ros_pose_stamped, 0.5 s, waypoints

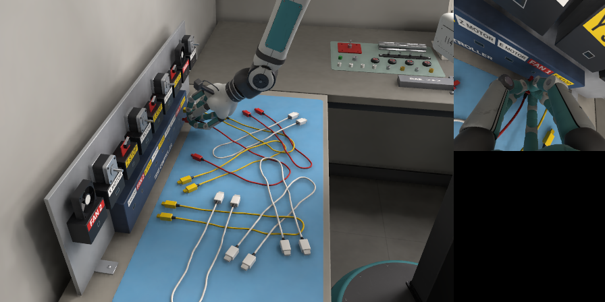R 684 -326 56, 72 -30 -63, -56 -79 -26, 6, tips 0 -9 143, 8 -3 142, 6 7 143, -2 14 144, -11 -8 144. Camera 723 708 688, -10 -80 -59, -99 14 -1
pose: {position: {x: 0.6844, y: -0.3258, z: 0.0563}, orientation: {x: 0.841, y: -0.325, z: 0.433, w: 0.013}}
gripper: {position: 0.0055}
thumb: {thumb_x: 0.0000, thumb_y: -0.0095, thumb_z: 0.1430}
index: {index_x: 0.0079, index_y: -0.0031, index_z: 0.1420}
middle: {middle_x: 0.0060, middle_y: 0.0067, middle_z: 0.1429}
ring: {ring_x: -0.0023, ring_y: 0.0136, ring_z: 0.1444}
little: {little_x: -0.0110, little_y: -0.0080, little_z: 0.1444}

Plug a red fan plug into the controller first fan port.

pose: {position: {x: 0.6951, y: -0.3296, z: 0.0564}, orientation: {x: 0.842, y: -0.322, z: 0.432, w: 0.012}}
gripper: {position: 0.0087}
thumb: {thumb_x: 0.0000, thumb_y: 0.0061, thumb_z: 0.1323}
index: {index_x: -0.0139, index_y: 0.0044, index_z: 0.1247}
middle: {middle_x: -0.0095, middle_y: -0.0131, middle_z: 0.1238}
ring: {ring_x: 0.0091, ring_y: -0.0127, ring_z: 0.1230}
little: {little_x: 0.0148, little_y: 0.0055, little_z: 0.1234}
